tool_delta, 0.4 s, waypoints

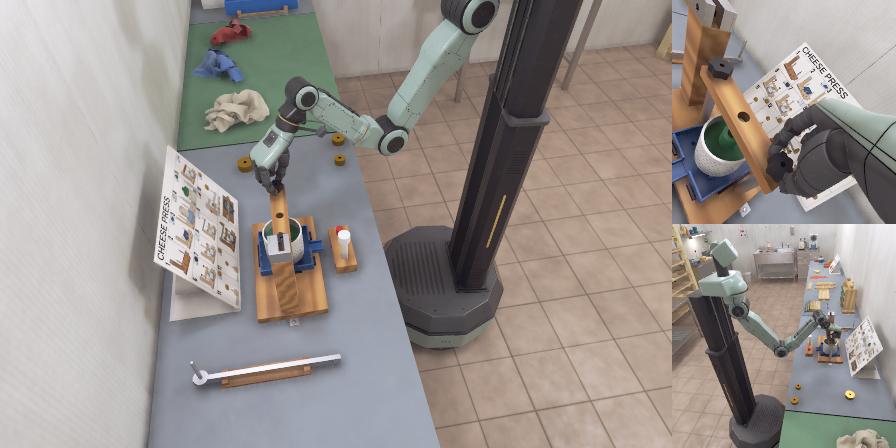R -192 910 943, -1 100 0, -79 -1 -62, 6, tips 3 38 149, 38 73 150, 8 54 84, -13 50 74. Base. Camera 1969, -2 75 66, 100 3 0

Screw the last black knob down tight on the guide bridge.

R500500500500500500494t517504498i487497498m500500500r500500500
